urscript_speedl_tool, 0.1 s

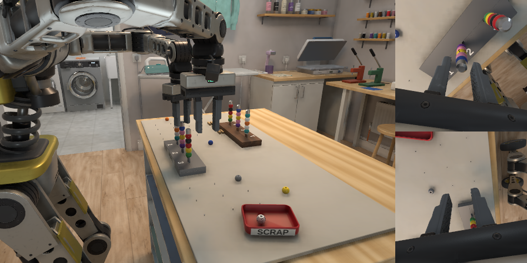R 21 196 591, 0 100 0, -95 0 -30, 30. L -50 254 820, 0 100 0, -70 0 -71, 30. Base. Camera 1213, 0 33 94, 100 0 0

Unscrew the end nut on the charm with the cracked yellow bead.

speedl(in_tool([0.000, 0.000, 0.000, 0.00, 0.00, 0.00]), a=5) # right
rq_move(186) # right
speedl(in_tool([0.000, 0.000, 0.000, 0.00, 0.00, 0.05]), a=5) # left
rq_move(185) # left
set_base([0.000, 0.000, 0.00])
